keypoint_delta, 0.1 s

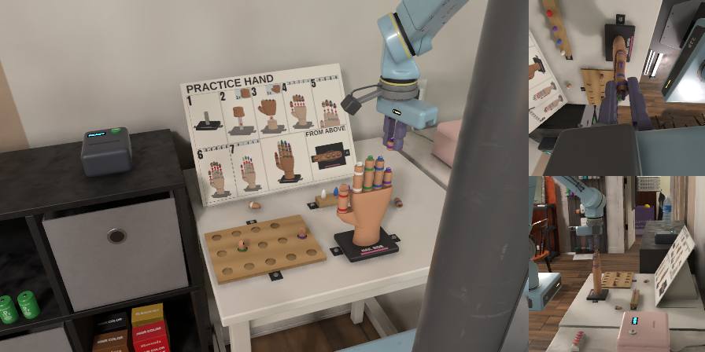R 224 369 737, 0 100 0, 53 0 -85, 13. Base. Camera 608, -2 51 86, 100 3 0

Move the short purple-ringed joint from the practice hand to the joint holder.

R490476496503500490497500510 B500500500
